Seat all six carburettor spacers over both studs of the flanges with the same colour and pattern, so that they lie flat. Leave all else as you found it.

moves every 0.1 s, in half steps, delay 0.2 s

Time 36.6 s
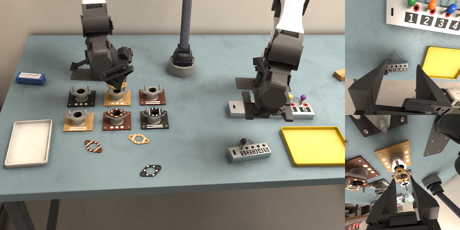C543 R464679473551584519489484598038 L568670435499600500600501499075

hold
R498504499509502502500
R496504507509502502500
R492510512497502503500
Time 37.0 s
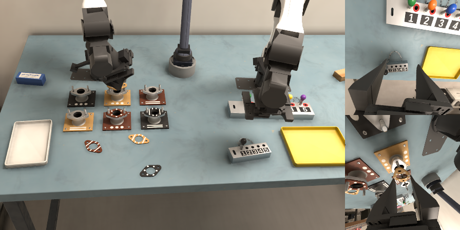C543 R464680473550583524490478597038 L568670435499600500600501499075

R493516515483502501500
R494520508469500500500
R496524502457500498500
R494532498466502500500
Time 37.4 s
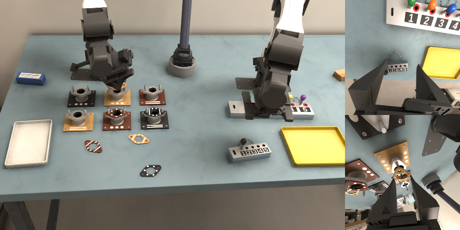C543 R464680474550584523490480597038 L568670435499600500600501499075

R494540498
R490544499492502506500
R485546505499502510500
R484538507
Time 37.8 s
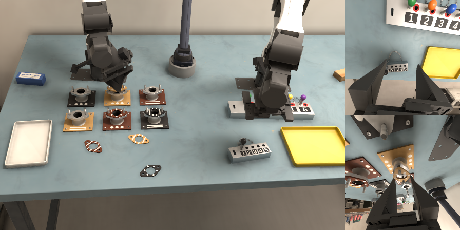C543 R464683474552585509489497599038 L568670435499600500600501499075

R484530507504502511500
hold
hold
R485528508505502510514
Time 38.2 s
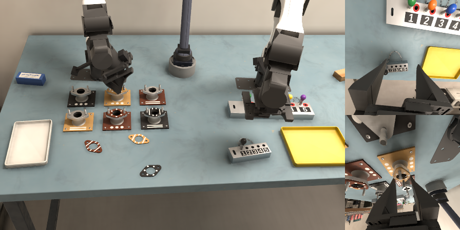C543 R464685473552585508489498599038 L568670435499600500600501499075

hold
hold
hold
R495502496
R501468490499502502500
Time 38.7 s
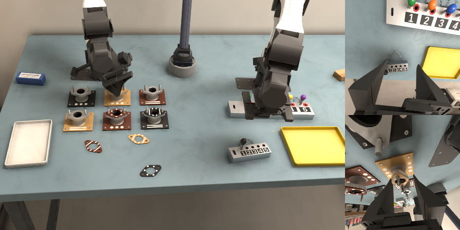C543 R462687475550586510490495599052 L568670435499600500600501499075

R505428478497506497500
R510402443488512495500
R511388401481518494508
R504410369481524494500
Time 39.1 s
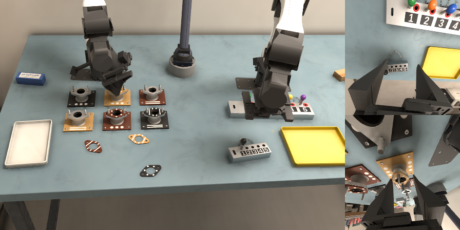C543 R462685473550586509490496599052 L568670435499600500600501499075

R493446352484530494500
R485476339485534495500
R480496330483534496500
R475504326480534496500
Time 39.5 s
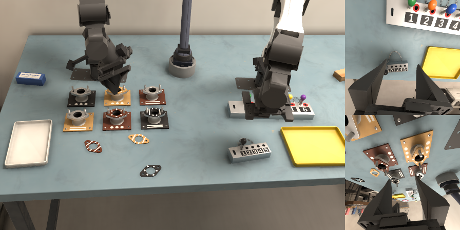C543 R463672458552585496499505600060 L568670435499600500600501499075

R469508324479534497500
R459514326479534497500
R450520331479532497500
R444530344480530499500
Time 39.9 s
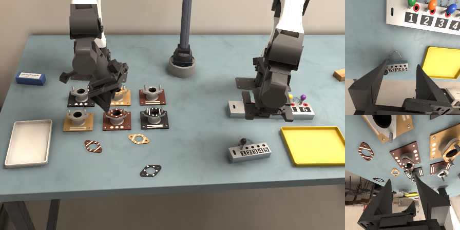C543 R460674438551585486513508599060 L568670435499600500600501499075

R445540364484526500500
R456556410493516502500
R470568456503508503500
R481560476506502502500
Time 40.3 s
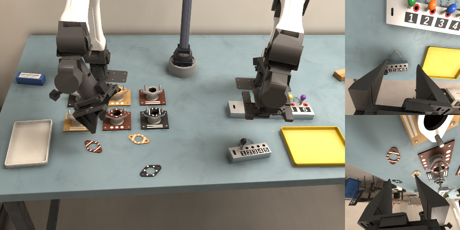C543 R453679421550583475526513596060 L568670435499600500600501499075

R490542484
R493528486
R495518488500498503500
hold
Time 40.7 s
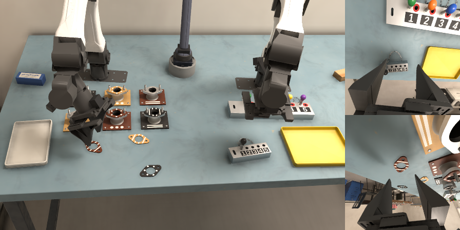C543 R451686417549584477528510596060 L568670435499600500600501499075

hold
R499516492504498501500
R504526495510500498500
R505534497513500498500
R505536494514500499500
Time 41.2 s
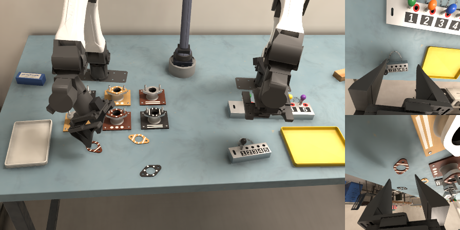C543 R451687417549584478527509596060 L568670435499600500600501499075

R505530494511500499500
R505524491508500499500
R504520493508500499500
R504518493507500498486
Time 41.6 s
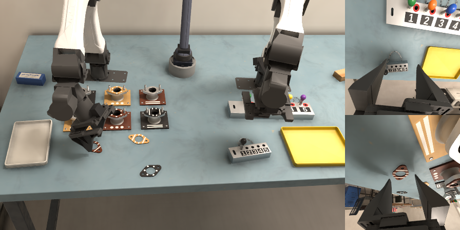C543 R451692417549585483527504596060 L568670435499600500600501499075

R502516494506500500500
R503516497506500500500
R502518501
R502518501507500501490
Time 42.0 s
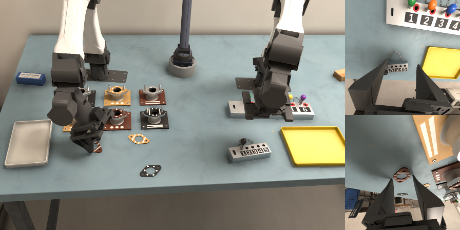C543 R451694417549586485527502596046 L568670435499600500600501499075

hold
hold
hold
R506470502503500497490
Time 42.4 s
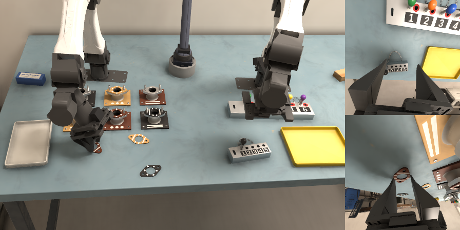C543 R451694416549586485527502596039 L568670435499600500600501499075

R513428503500498494490
R533396517501494493490
R555374531502488491500
R586376560503480490500
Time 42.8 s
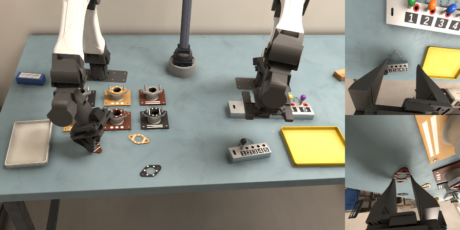C543 R451693417549586485527501596039 L568670435499600500600501499075

R612400593508472488500
R624436619513466488500
R624464635518464489500
R615482646519462490500
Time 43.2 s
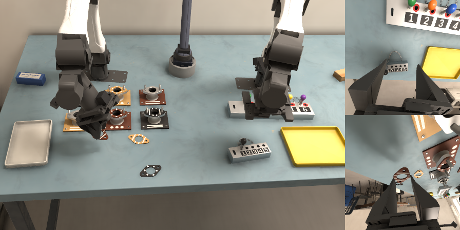C543 R459679419552584487520503598039 L568670435499600500600501499075

R605488651519462490500
R596488653518460492500
R589486655515460492500
R579488657515458492500
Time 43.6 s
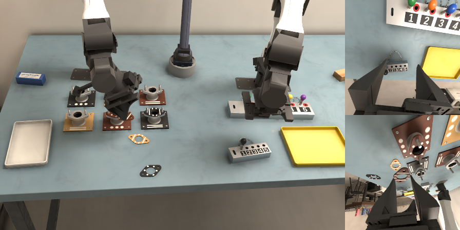C543 R475675435556583501501498600039 L568670435499600500600501499075

R568492661515458492500
R552498660514456493500
R538502659515456495500
R524508641511456496500
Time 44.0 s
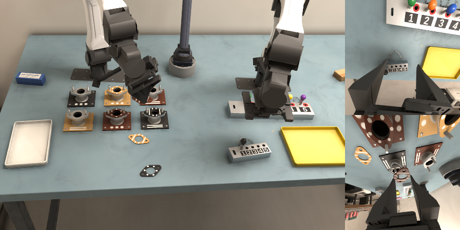C543 R488673454557581516480494598039 L568670435499600500600501499075

R512514615510460498500
R502524584511470502500
R496530554513480506500
R494528532512488508500
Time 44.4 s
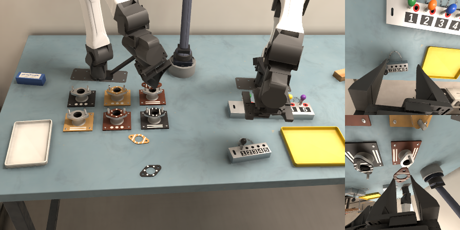C543 R493674473553579531460491591039 L568670435499600500600501499075

R494522519510492506500
hold
hold
hold
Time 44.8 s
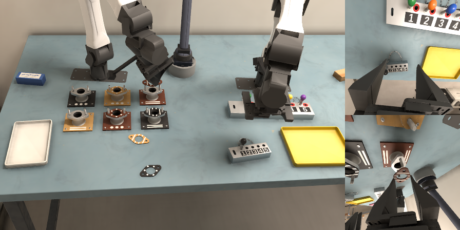C543 R493676478549579537454488588039 L568670435499600500600501499075

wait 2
R504506501504496501500
R511506491502496501500
R513508488503496503500
R515508489503496503500
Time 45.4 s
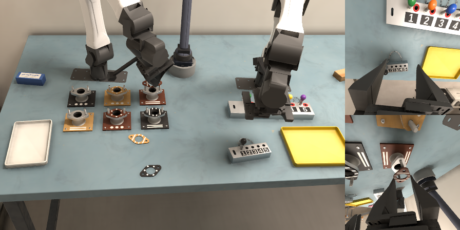C543 R493677478548579537454487588039 L568670435499600500600501499075

R515506489503496503500
R512508492503498503500
hold
hold
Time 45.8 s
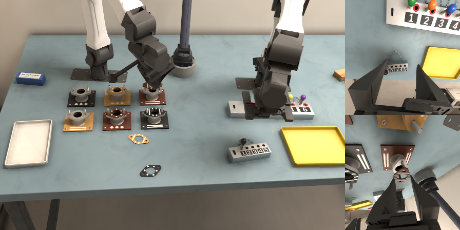C543 R494679477546579540453484587039 L568670435499600500600501499075

R509504502505500504500
R508500509509502505500
R505500515512502505500
R504500520
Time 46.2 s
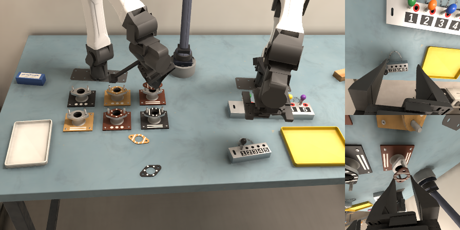C543 R494679477545579541454482587039 L568670435499600500600501499075

R500506518497500500500
R495512515480500499500
R496516507466500494500
R499522502457502492500
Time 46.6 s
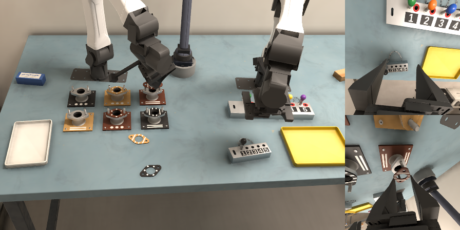C543 R494679478544579542455480587039 L568670435499600500600501499075

R498534499464504496500
R497544497479504500500
R490552499491504508500
R482552503497506513500
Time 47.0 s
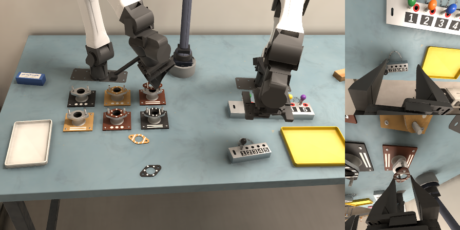C543 R494680478547583529453496588039 L568670435499600500600501499075

R480542504501504514500
R479534503501504514500
hold
hold
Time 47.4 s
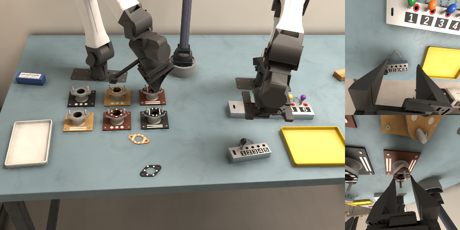C543 R494684478547585525454499589039 L568670435499600500600501499075

R480532504501502514514
hold
hold
hold
R498488496497502500500
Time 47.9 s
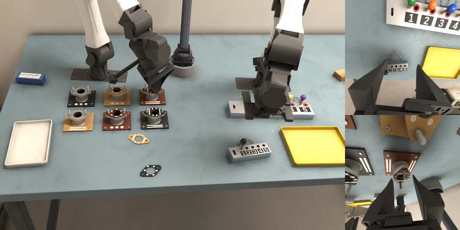C543 R493685479545585525454498589053 L568670435499600500600501499075

R509446489495502493500
R513416482495506490500
R513396472498510493500
R519390447495518490507
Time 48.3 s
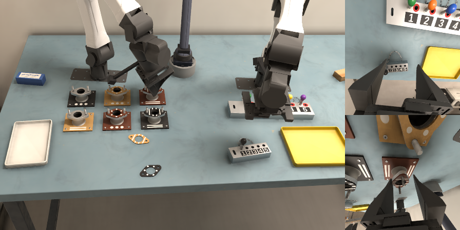C543 R491687479543587525455496589053 L568670435499600500600501499075

R522404419493526489500
R517432397493534489500
R516460380493538489500
R511484370492540491500
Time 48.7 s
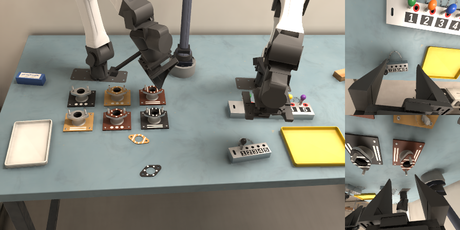C543 R495673472550585519459504591060 L568670435499600500600501499075

R504502366492542491500
R499508362491542489500
R493510360489542491500
R487510358488542490500
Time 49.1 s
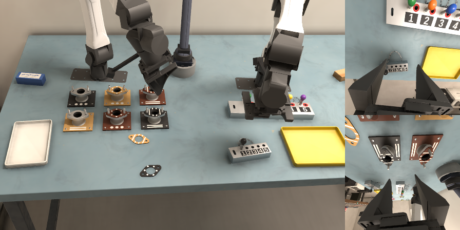C543 R495670457554584508475507597060 L568670435499600500600501499075

R482510358485540490500
R475514360484538491500
R468520365484536491500
R466536386487530494500
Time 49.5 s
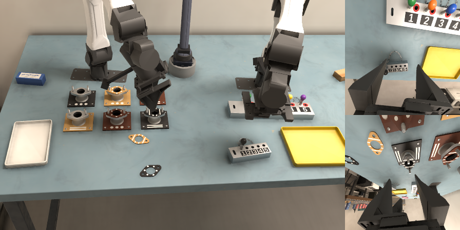C543 R492673441556583496493509599060 L568670435499600500600501499075

R464560425494520500500
R470572458500512503500
R479576487505504507500
R486570504509500508500
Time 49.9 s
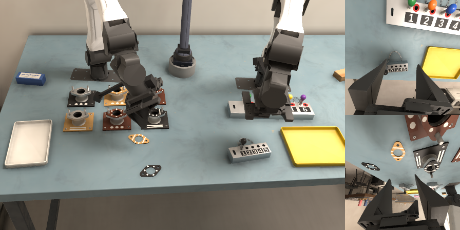C543 R487677427557581485508512599060 L568670435499600500600501499075

R493552502
R498530490502498504500
hold
hold
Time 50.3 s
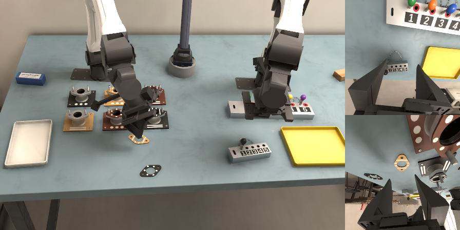C543 R485685427555583487510509599060 L568670435499600500600501499075

hold
hold
R504516493503498503500
R505528497507496504500
R504536498509496505500
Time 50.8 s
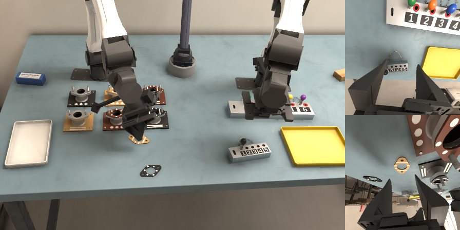C543 R485686426555583488509508599060 L568670435499600500600501499075

R505540497512496505500
R504532495
R505524491506496502500
R505520491504498501500
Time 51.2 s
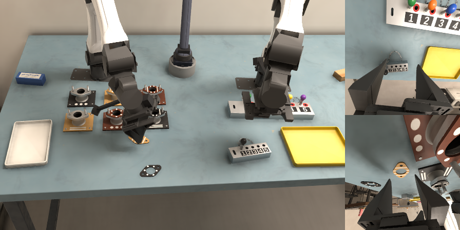C543 R485691427553584492508504600060 L568670435499600500600501499075

R505518491504498501486
R504516493503498503500
R501518498505498504500
hold
